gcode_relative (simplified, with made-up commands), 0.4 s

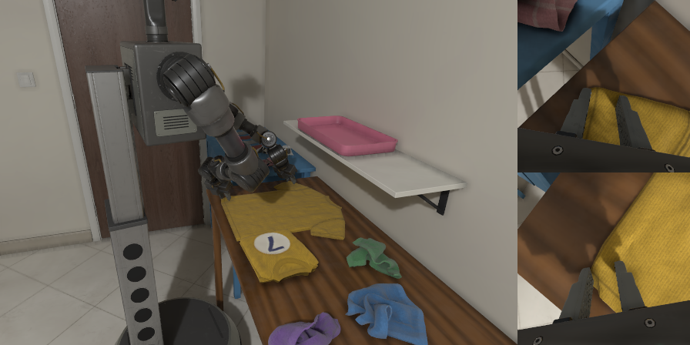R 314 182 18, 42 33 -85, 61 -79 0, 28. L 680 214 18, 53 22 -82, 39 -92 0, 31. Base. Camera -161 -1109 699, 41 83 -38, 90 -44 1

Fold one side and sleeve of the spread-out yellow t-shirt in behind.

T1 G91 G1 X3.1 Y-3.1 Z-1.0 A0.0 B-0.1 C0.1 S23.0
T2 G91 G1 X1.8 Y-3.9 Z-0.1 A0.3 B-0.3 C-0.1 S25.4
